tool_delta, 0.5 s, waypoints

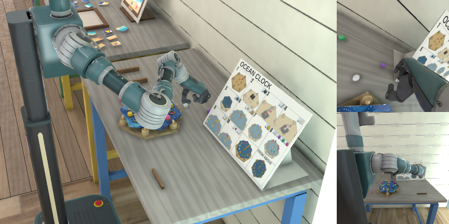R 109 983 1548, 0 100 -1, 100 0 3, 21, tips 17 22 106, 17 72 108, 7 43 74, -10 40 66, -22 39 60. Base. Camera 1049, 0 55 83, 100 0 0

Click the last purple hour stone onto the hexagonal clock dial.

R532551510501500569501t500500500r500500500l500500500 B500500500
